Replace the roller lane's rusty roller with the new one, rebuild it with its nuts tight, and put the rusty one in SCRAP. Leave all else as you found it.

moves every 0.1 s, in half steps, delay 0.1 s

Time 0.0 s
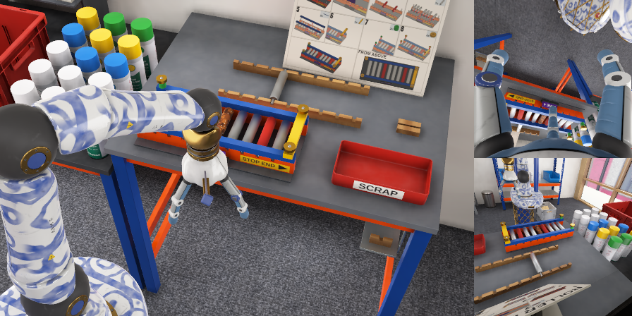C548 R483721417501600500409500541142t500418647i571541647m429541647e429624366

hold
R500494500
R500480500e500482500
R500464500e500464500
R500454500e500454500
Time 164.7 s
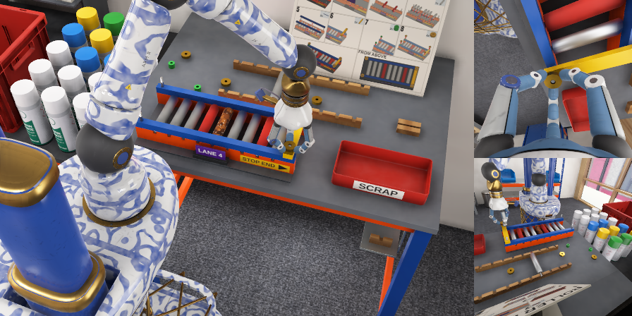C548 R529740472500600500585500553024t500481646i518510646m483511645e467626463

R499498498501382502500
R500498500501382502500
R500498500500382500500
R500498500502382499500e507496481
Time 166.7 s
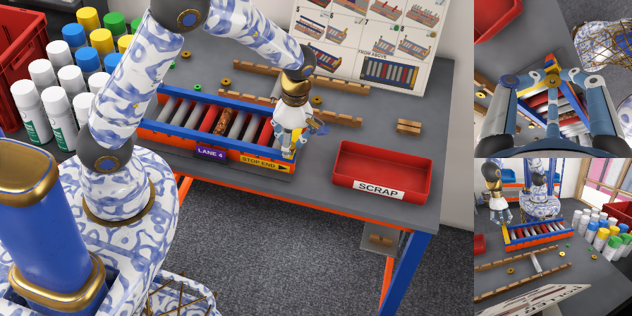C548 R529740472500600500402500482026t500479646i518510646m481511646e474624444

R500496500499602498500t500498500i503502500m498501500
R500496500497614499500t500494500i504503500m496502500
R500498500498614501500i504502500
R500500500500614500500
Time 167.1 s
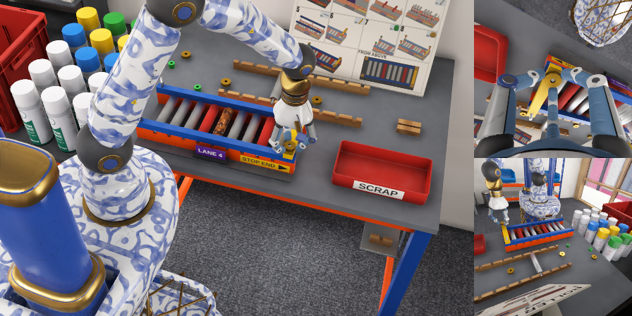C548 R529739472500600500412500548033t500476647i521512646m479512646e472624448

R500500500500614500500t500499500m499501501
R500498500500614500500m499501501
R500500500498614501500
R500500500497614499500
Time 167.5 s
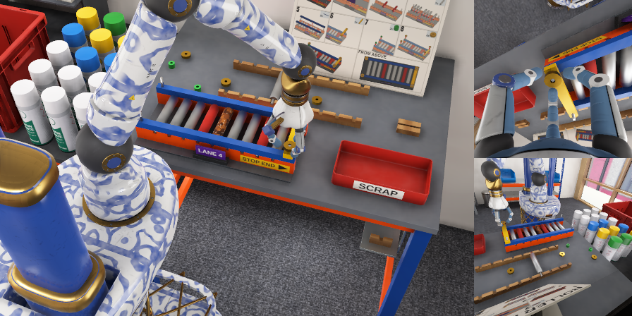C548 R529739472500600500467500595039t500472647i523513646m476514646e470624452

R500500500497616499500
R500500500500616500500
R500500500500614500500
R500500500500612500500
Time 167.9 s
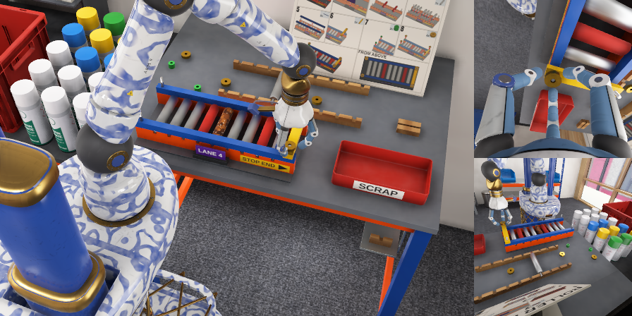C548 R529739472500600500550500587039t500472647i524513646m476514647e468625457

R500500500498614501500
R499500498498616501500
R500500500499614498500
R500500500499614498500
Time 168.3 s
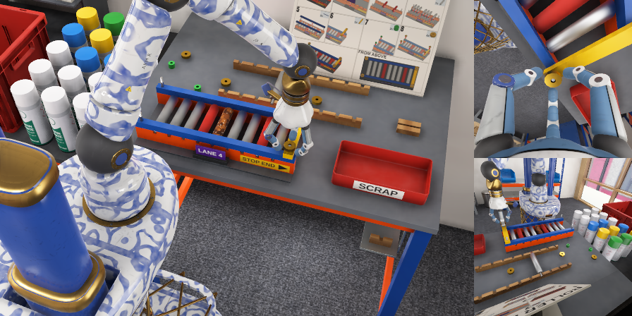C548 R529739472499600500599501510039t500472647i524513646m476514647e467626462

R500498500500612500500
R500498500500614500500
R500500500498614501500
R500500500498614501500
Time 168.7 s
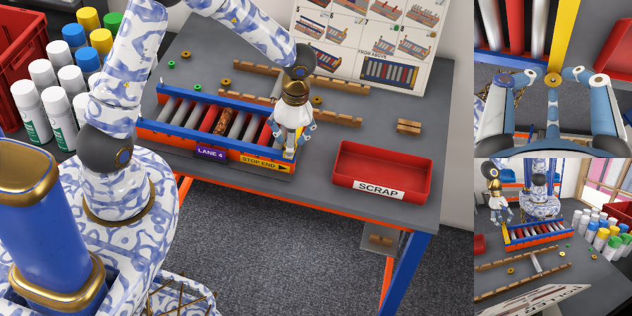C548 R529739472500600500574500433039t500472647i524513646m476514647e464628468

R500500500497614499500
R499500498499614498500
R497500499499614498500e486522543
R500500500498614501500
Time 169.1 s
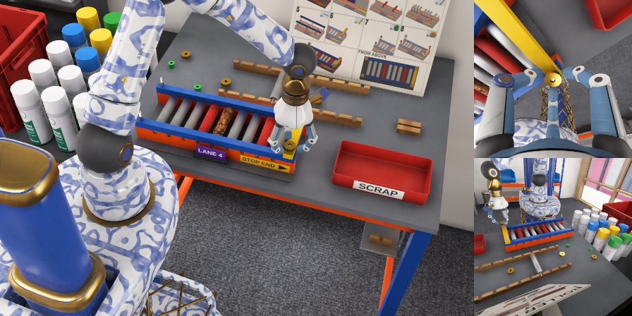C548 R529739472500600500498500400039t500472647i524513646m476514647e462631476

R501500502498612501500
R500502500500614500500
R497504499499614498500e488538547
R500504500497614499500
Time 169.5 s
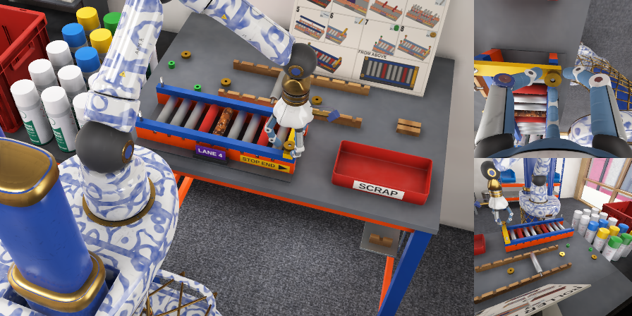C548 R529739472500600500424500435039t500472647i524513646m476514647e460637485

R501504502498608501500
R502502499500568500500
hold
hold
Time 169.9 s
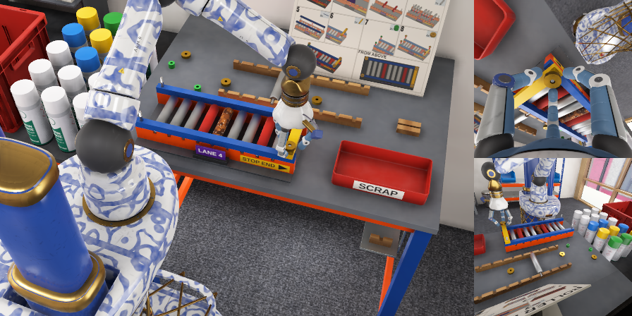C548 R529740472500600500400500500039t500472647i524513646m476514647e458644492

hold
hold
Rt500503500i498499501m503498500
Rt500505500i496498501m505497500
Rt500505500i496498500
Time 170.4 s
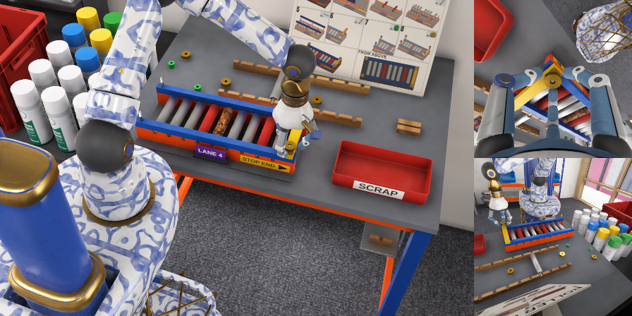C548 R529740472500600500400500501037t500474647i523513647m477513647e458644492

Rt500505500i495497500m505497500
Rt500501499i498499499m501499499
Rt500503499i495497498m506497498
Rt500505498i493496497m507496497
Rt500504499i495497498m506497498
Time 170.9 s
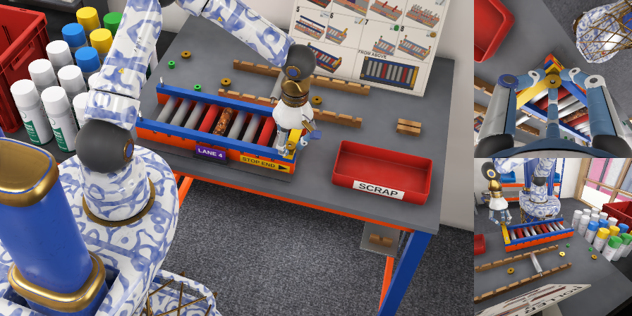C548 R529740472500600500400500501028t500478646i518511646m481511647e458644492

R500500500500492500500t500504499i495497498m506496497
R500500500500452500500t500505498i494496497m508496496
R500498500500408500500i493496497m509496496e505476475
R500498500501386502500t500506497m509496496
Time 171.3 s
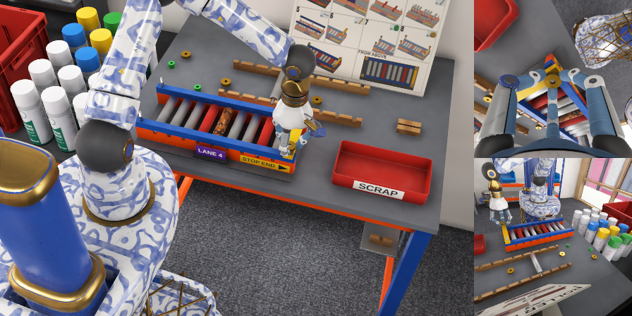C548 R529740472500600500403500477025t500479646i517510646m482510646e458643491

R500498500501382502500i492494496m510496496
R500498500502382499500t500507497i490494495m511495495
R499498498502382499500t500508497i490493495m512495495
R500498500502382499500
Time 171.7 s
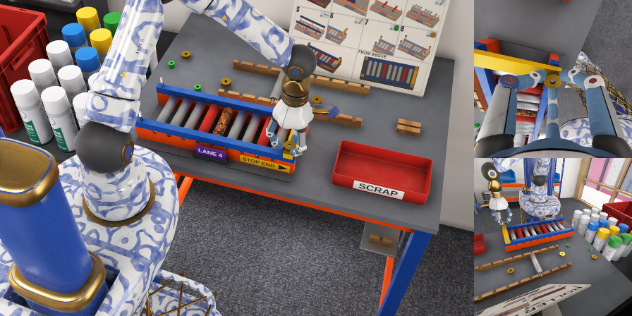C548 R529740472500600500454500411024t500480646i517510646m482510646e460636483

R500498500501382502500
R500498500501382502500
R500498500503382501500
R500498500502382499500
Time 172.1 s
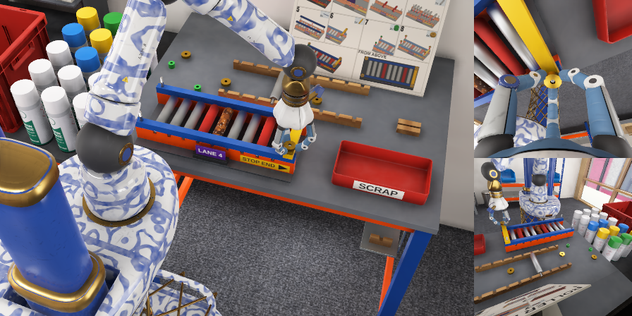C548 R529740472500600500539500408024t500480646i517510646m482510646e463631475

R500498500502382499500
R498498501501380502500
R500498500501380502500e508492473
R500500500501382502500
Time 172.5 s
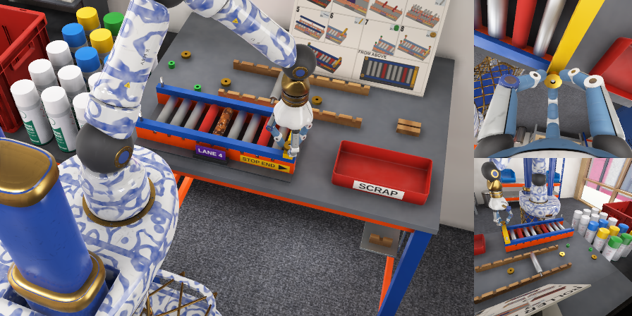C548 R529740472500600500596500471024t500480646i517510646m482510646e465627467

R497500499500384500500
R500498500502382499500
R500498500503382501500
R500500500501380502500
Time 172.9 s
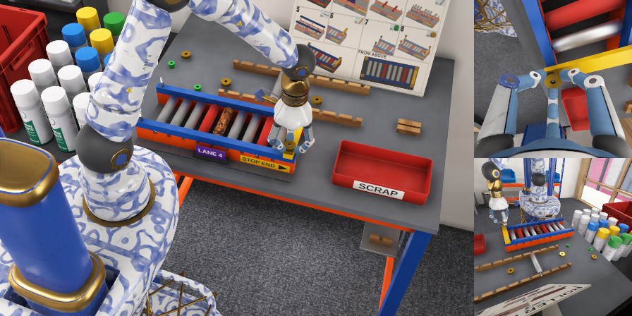C548 R529740472500600500584500554024t500480646i517510646m482510646e467626461

R500500500500382500500
R499498498500382500500
R499500498501382502500
R500500500501382502500
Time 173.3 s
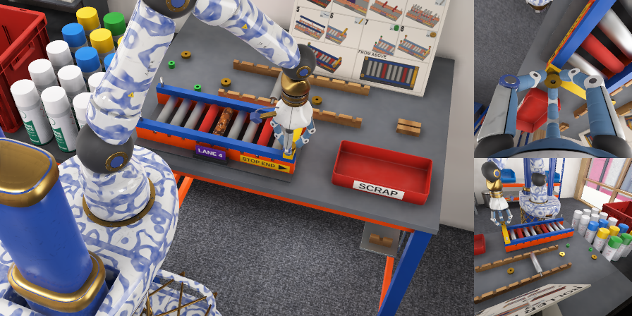C548 R529740472500600500512500599024t500480646i517510646m482510646e469625455

R499498498500382500500
R500500500500382500500
R500500500500382500500
R499500498503384501500
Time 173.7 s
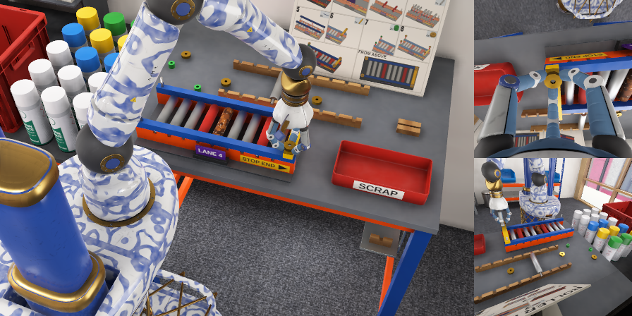C548 R529740472500600500432500573024t500480646i517510646m483510646e472625450

R499500498503380501500
R500498500500380500500
R500498500500390500500
R500500500500432500500
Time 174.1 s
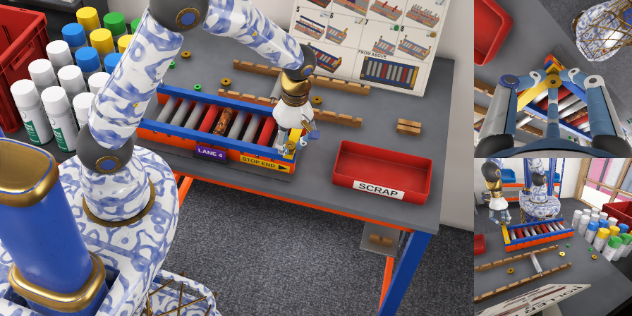C548 R529740472500600500400500495024t500480646i517510646m483510646e474625445

R500500500500476500500
Rt500506498i491494496m510497496
Rt500504498i493496496m508498496
R499496498m508498497
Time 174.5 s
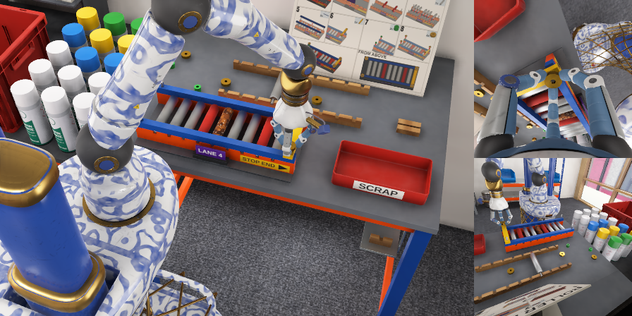C548 R529740472500600499403500475024t500480646i517509646m483511646e475625443

R499478498
R500458500i492496497m507497497
R496458512500504500500
R493472529500510500500
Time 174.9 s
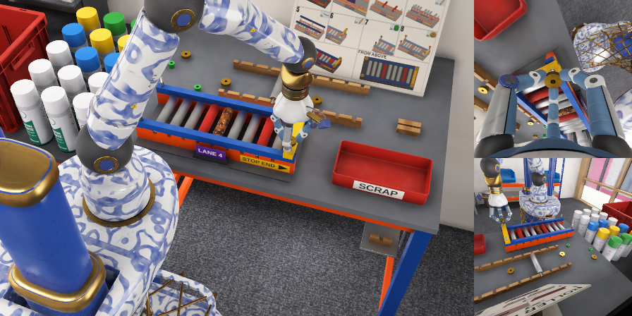C548 R529734472500600500403500476025t500480646i518510646m483511646e472623442

R486488555500524500500t500506498i490495496m509495496
R479500577500538500500t500507497i489494494m510495495
R474512597500548500500t500508497i488494494m511494495
R472520608500554500500
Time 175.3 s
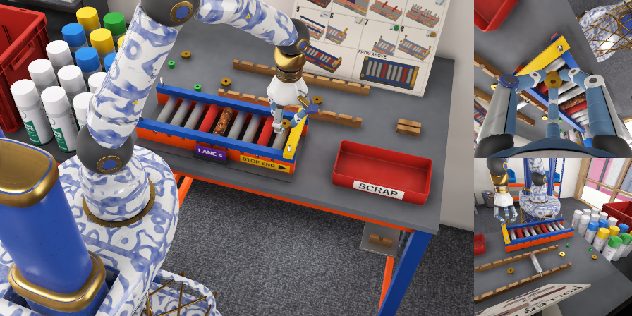C548 R526733485500600500400500497024t500480646i517509646m483510646e470623447

R470524612500556500500
R469528615500558500500e503528575
R470530612502558499500
R468532613502560499500
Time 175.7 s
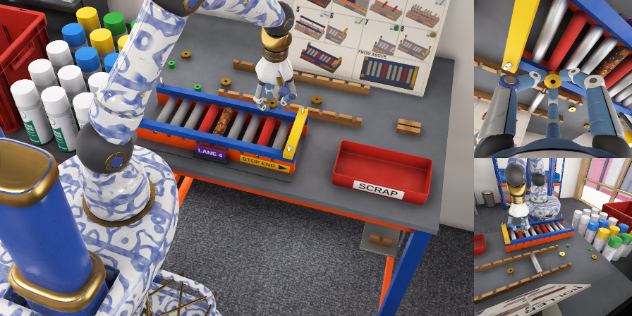C548 R520737506500600499405500532024t500480646i517510646m483510646e472628461

R469532611502558499500
R470536612502558499500
R472540608502558499500
R473542603502556499500
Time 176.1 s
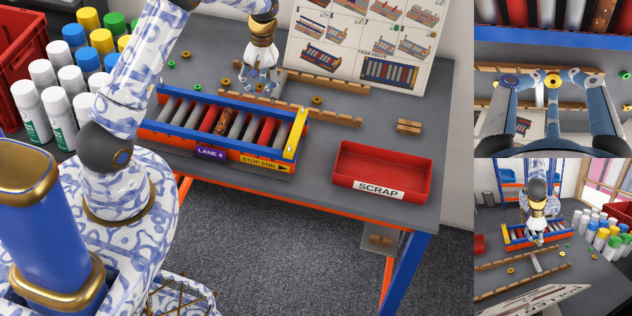C548 R513745530500600499428500569024t500480646i517510646m483510646e471637478

R476542589502550499500
R481544571502542499500
R489542548502528499500
R494536526502514499500
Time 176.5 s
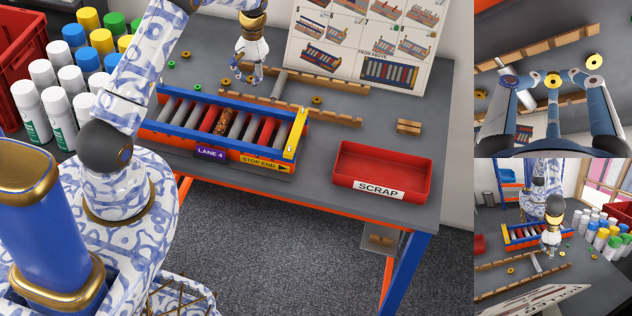C548 R507755551500600499460501592024t500480646i517510646m483510646e468650492

R498522511503506501500
Rt500506498i490495496m509496497
Rt500504498i492497496m507497497
R500498500500500500500i492497497
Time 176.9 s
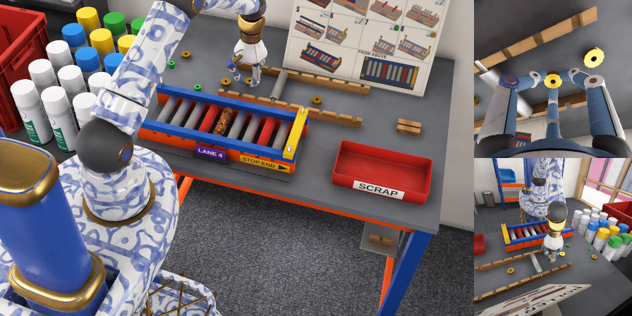C548 R506759553500600500464500593024t500480646i517510646m483510646e468654495

hold
hold
R502506499
R502514499
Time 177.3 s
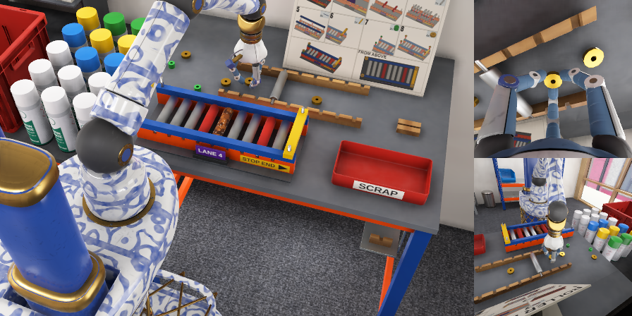C548 R506759553500600500464500593024t500480645i517510646m483510646e468654495

R500516500
R500510500
R499504498
hold
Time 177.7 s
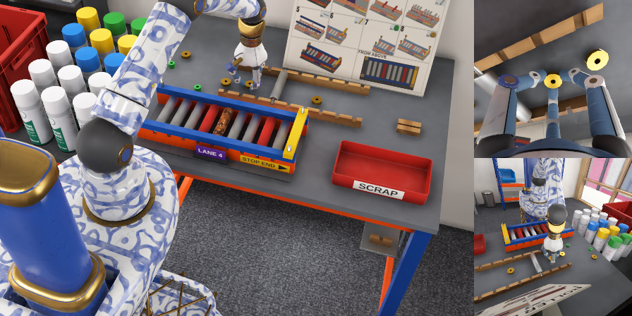C548 R506762553500600500464500593024t500480645i517510646m483510646e469656496

R500500500
hold
R500500500500502500500t500503499i493497497m505498498
R500500500500506500500t500501499i498499499m502499499
R500500500500512500500t500499500i501500500m499500500
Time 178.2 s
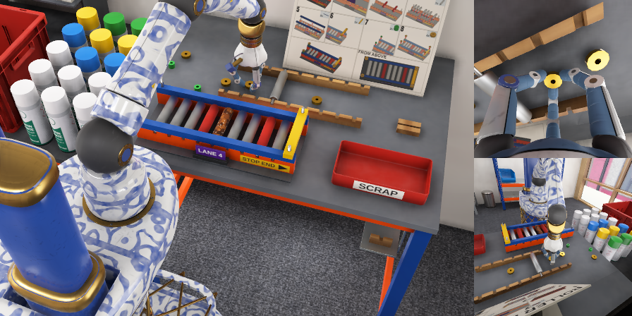C548 R506762553500600500465500594025t500479646i517510646m483510646e469656496

R500498500500514500500t500499500i501501500m499501500
R499498498499512498500t500498500i502501500m499501500
R499500498500508500500t500498500i502501500m498501500
R500500500t500497500i503502500m497502500
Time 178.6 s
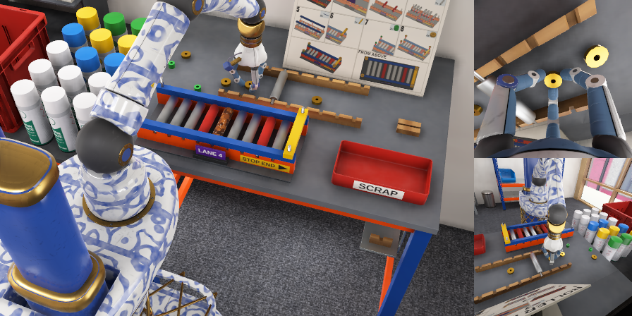C548 R506762553500600500473500596029t500477646i519511646m481511646e468656496

Ri503502500m497502500
Rt500497500i503502500m497502500
R500496500t500497501i503502500m497502500
R500478500t500492501i507504500m493504500
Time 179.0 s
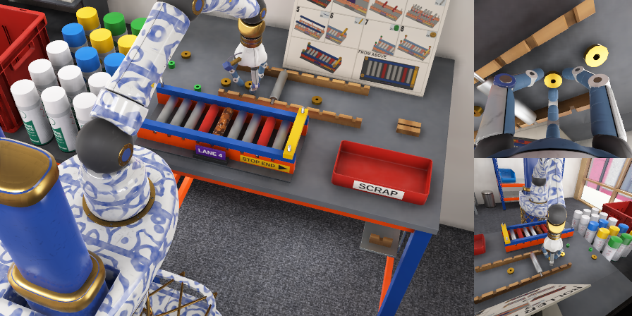C548 R506762553500600500474500597037t500474646i523513646m477513646e468656496

R501458497500502500500t500492500i507504500m493504500
R506450484499518498500t500494500
R514452467499536498500
R526456442500560500500
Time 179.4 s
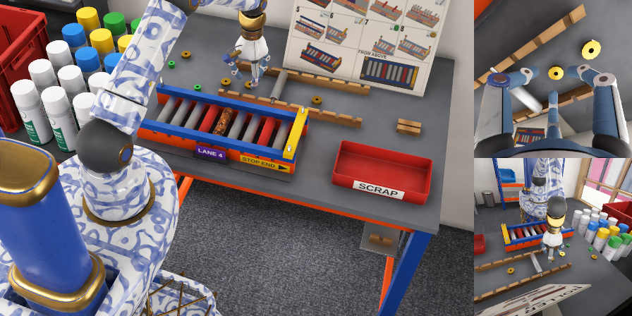C548 R507754551500600500483500598052t500466646i530517646m471517646e467652494

R534460419498578501500
R542464404498590501500
R545466399498594501500
R546466397498596501500e489464466
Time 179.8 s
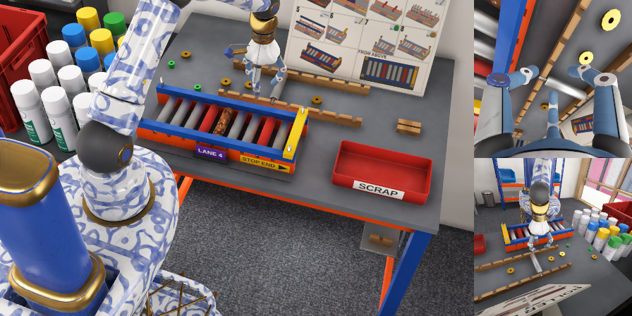C548 R515746534500600500540500591053t500466646i530518646m470518646e465642486

R545466395497598499500
R544468393497598499500
R546468394498598501500
R545468399498594501500
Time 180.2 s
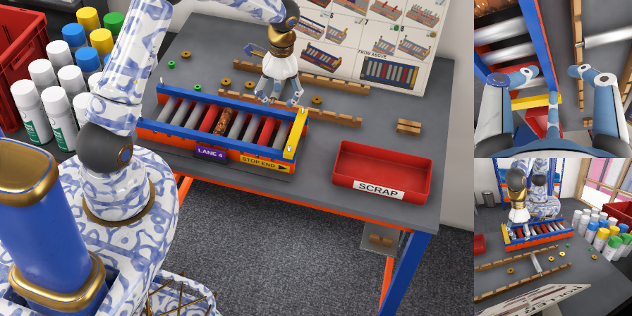C548 R524739514500600500587500550053t500466646i530518646m470518646e464634479

R543470403497590499500
R535480416497576499500
R527490436497558499500
R517498462500534500500
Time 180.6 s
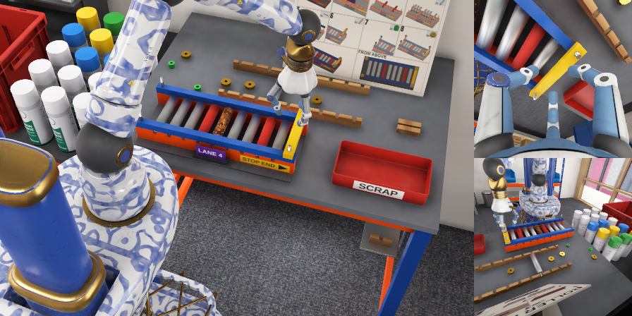C548 R534733492500600500598500482053t500466646i530518646m470518646e465631474

R508506480500516500500
hold
hold
R500500500
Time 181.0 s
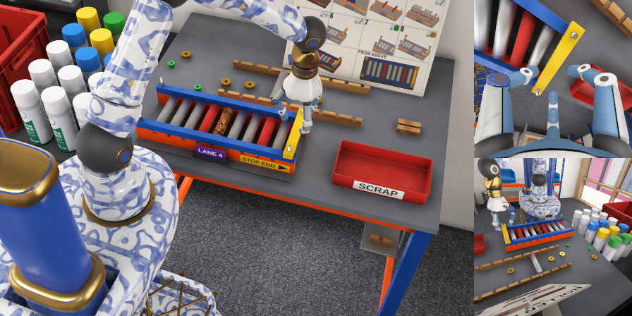C548 R535734488500600501596500470053t500466646i530518646m470518646e466631473

hold
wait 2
R503518501
R504536499
R503540501
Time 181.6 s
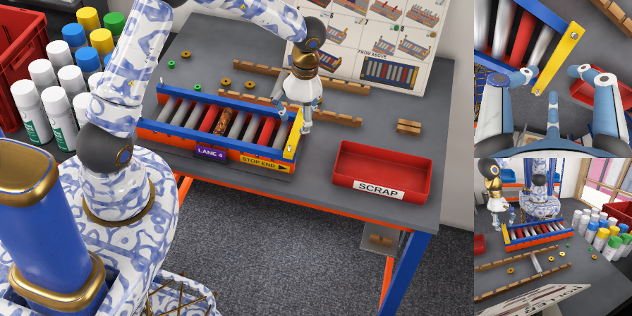C548 R536735488500600500596500471053t500466646i530518646m470518646e467632473

R502532499
R501524497
R500518500
hold
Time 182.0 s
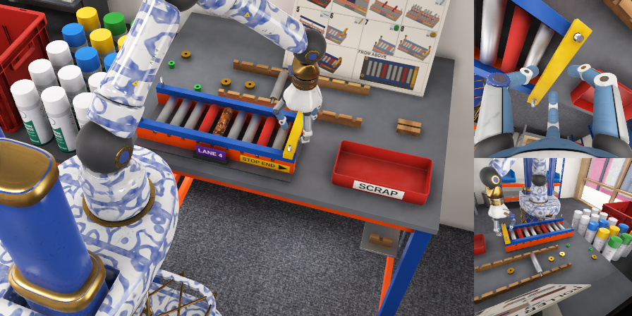C548 R536743488500600500596500471053t500466646i530518646m470518646e470635475

R500502500
hold
hold
Rt500509500i491495500m509495500
Rt500523500i490494500m510494500
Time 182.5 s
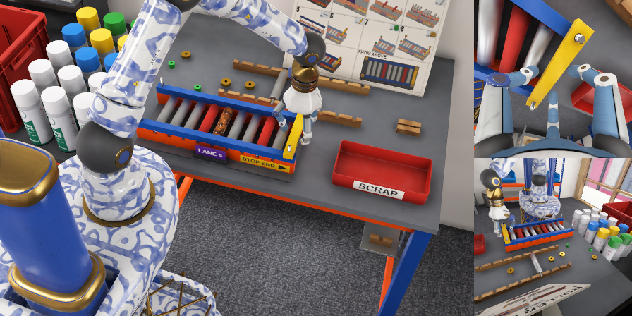C548 R536744488500600500596500471053t500466646i530518646m470518646e470635476

Rt500523500i491495500
Rt500524497m504497500
R502502499t500528493i494494499m506495499
Rt500531488i491489498m508490498
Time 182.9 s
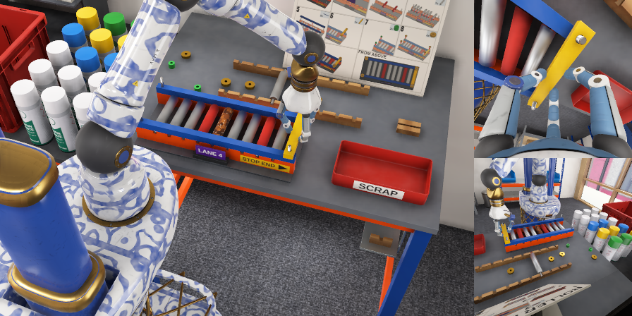C548 R536744488500600500596500471034t500480649i523515647m477515647e470635475

Rt500531487i489484496m510485496
Rt500530486i486478493m512480493
Ri485474489m514476489
Ri485471487m513473488
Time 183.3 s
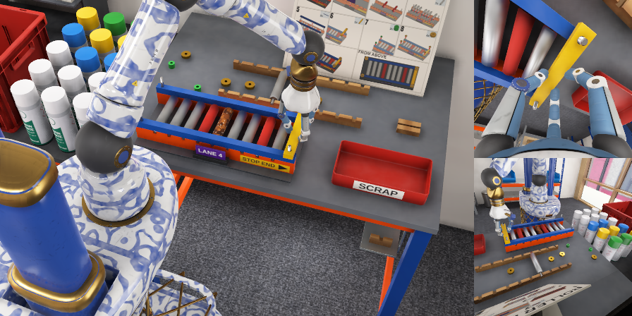C548 R535743488499600501596501471032t500483652i522517649m478516649e470635475

hold
hold
R502500499
R500490500
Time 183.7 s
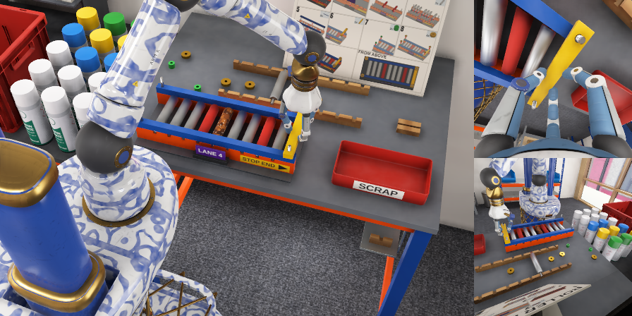C548 R536743488499600501596501471031t500480653i521513648m479513648e470635475

R500476500
R500462500
R500458500
R500460500
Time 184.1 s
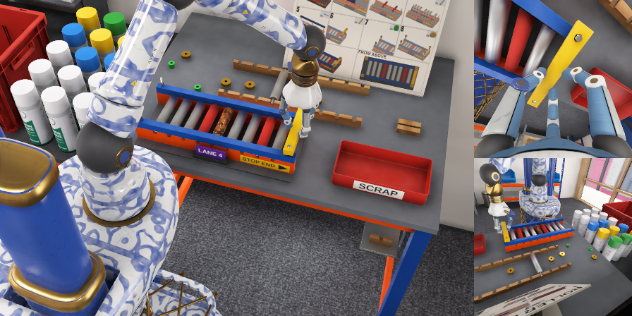C548 R536739488500600501596500471031t500479653i521513648m479513648e468633474

R500476500
R500492500
hold
hold
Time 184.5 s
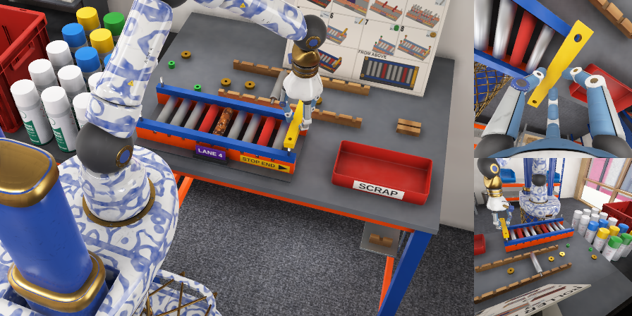C548 R536733488500600500596500471031t500479653i521513648m479513648e466631473

hold
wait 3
R521504503499504503500
R543508507501508504500
R552510509503510505500
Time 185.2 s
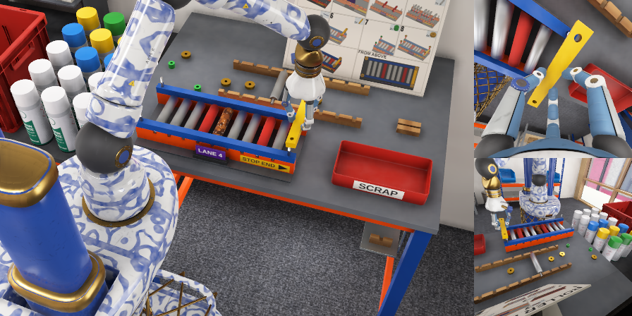C548 R537734488499600500595501470031t500479653i521513648m479513648e468632473

R548508506503508505500
R538512503502506503500
R531522503502506503500
R526530502502508503500
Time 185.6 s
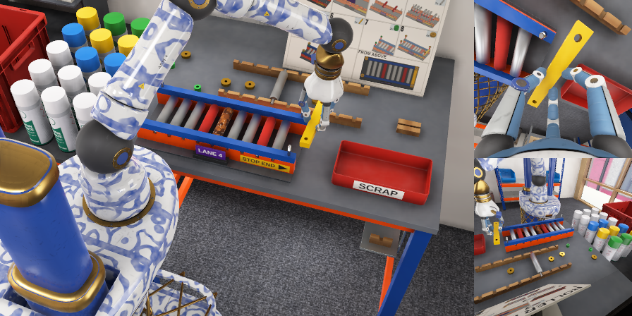C548 R548737490495600502593505464031t500479653i521513648m479513648e477640475

R521536503504508502500
R516544502504508502500
R513552501503508505500
R510560500503508505500e527540511
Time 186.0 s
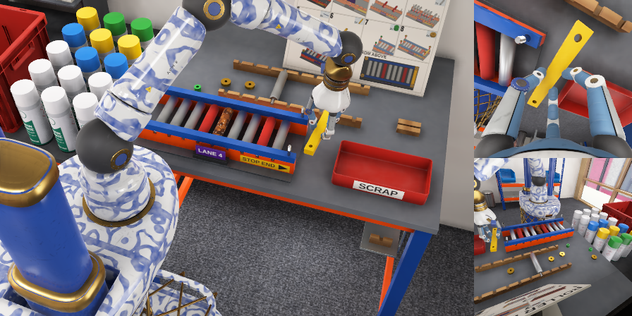C548 R552745491492600504591509458031t500479653i521513648m479513648e483647476

R508564502504508502500
R503558501
R502546499
R499530498
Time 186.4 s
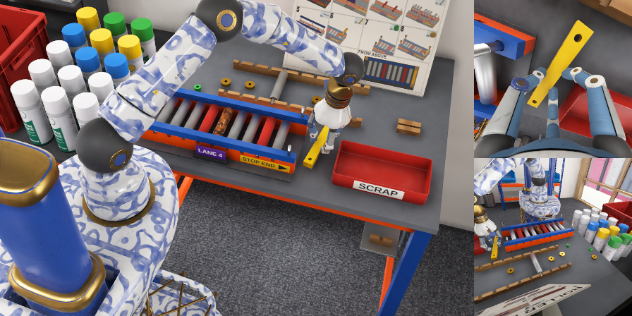C548 R553758491490599506588512455031t500479653i521513648m479513648e489655478

R500516500
hold
Ri498498497m503498498
Ri497497496m504497497
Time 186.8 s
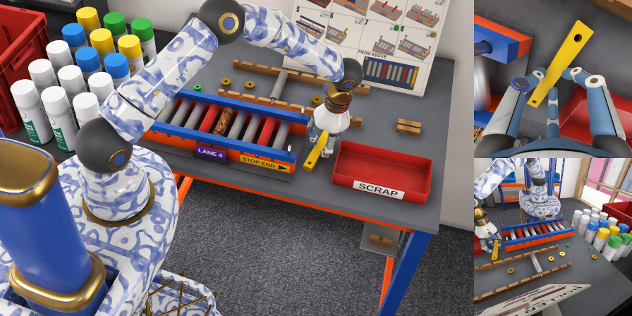C548 R553760491490599506589511455031t500479653i521513648m479512648e490657478

Ri497494494m505495496
Rt500521490i497489496m506493497
Rt500505498i498495500m502495500
Rt500496501i500497502m499497501
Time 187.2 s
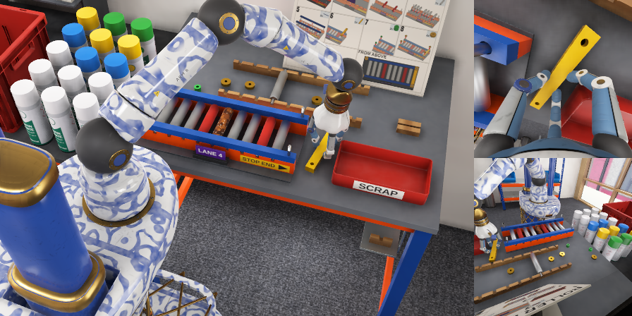C548 R553761491490599506589511455032t500487651i521521646m479520646e490657479

Rt500496501i501498502m498497501
R500506500t500496500i502498501m497498500
R502502499t500498499i503500500m497500500
R503500498t500496498i506501500m494501500
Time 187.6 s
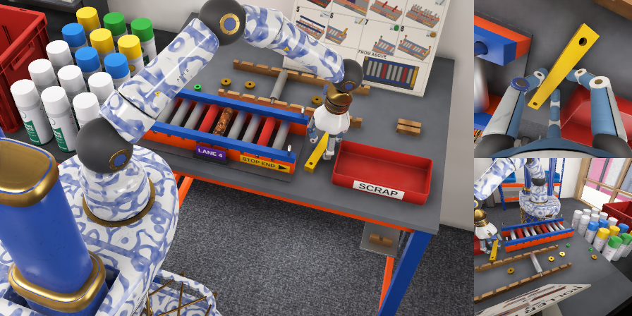C548 R553761491490599506589511455036t500481652i522520648m477519647e490657479

Rt500489495i510501499m491502499
Rt500485495i513503499m488504499
Rt500486497i512503500m489504500
Rt500493499i507501500m493502500
